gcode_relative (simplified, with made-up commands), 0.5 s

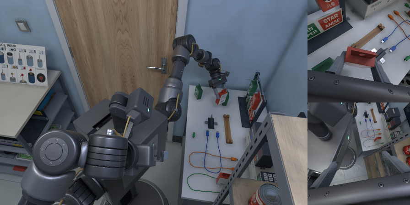R 236 -83 632, -9 54 -83, 84 49 23, 110. L 148 750 152, 62 -22 -75, -33 -94 0, 57. Base. Camera 446 -288 1160, -43 52 -74, 76 64 0

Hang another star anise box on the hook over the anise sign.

T2 G91 G1 X37.1 Y-2.9 Z26.7 A0.0 B0.2 C20.0 S54.5
